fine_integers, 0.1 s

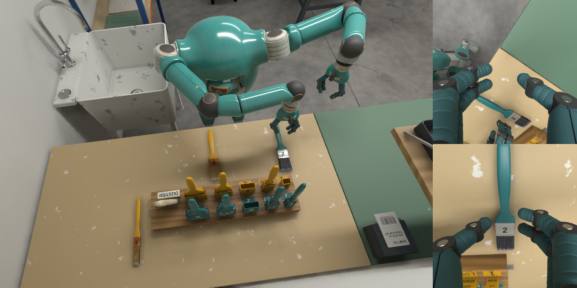R 388 220 97, 8 0 -100, 0 100 0, 35, tips 0 -27 145, 12 25 146, -12 25 147. L 278 425 178, -1 0 -100, 85 52 -1, 33, tips 0 26 145, 12 -25 147, -12 -25 147. Base. Camera 906 -91 1010, -48 2 -88, 12 99 -5
38761,22049,9683,62,30580,-61,3502,0,-2674,14542,1151,2529,14617,-1152,2547,14651,27792,42518,17757,-15356,-27298,48,3327,0,2553,14516,1151,-2489,14694,-1152,-2481,14651,0,0,0

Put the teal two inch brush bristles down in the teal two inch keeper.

38374,22404,7581,607,30825,97,3480,0,-2625,14559,1151,2456,14606,-1151,2518,14645,27780,42514,17764,-15356,-27298,51,3304,0,2579,14523,1152,-2480,14699,-1152,-2488,14645,16,2,-2
